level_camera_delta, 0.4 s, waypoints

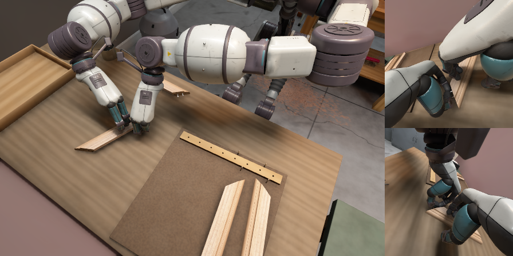R -222 603 452, 6 99 -9, 60 -11 -79, 52, tips 21 22 154, 30 93 155, 6 96 155. L -144 635 443, -11 99 12, 8 -11 99, 0, tips 24 -49 134, 28 -65 136, 9 -56 78. Base. Camera 640, 3 83 56, 100 -3 0

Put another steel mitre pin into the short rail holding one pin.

R497533501507499504499t500500500i501492499m500506502 L490504498500500499501t504482490i503519486m500500500 B500500500
